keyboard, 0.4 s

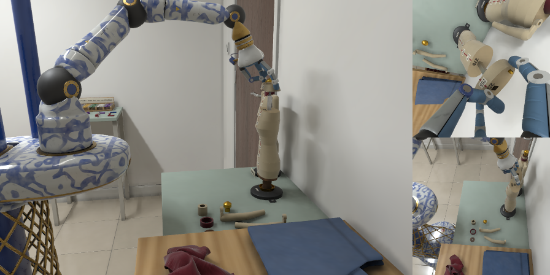R 189 137 1159, 39 92 6, 91 -39 11, 91, tips 0 28 100, 59 29 148, -60 31 147. Base. Camera 533, 0 26 97, 100 2 0

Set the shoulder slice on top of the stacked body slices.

> f9 x15
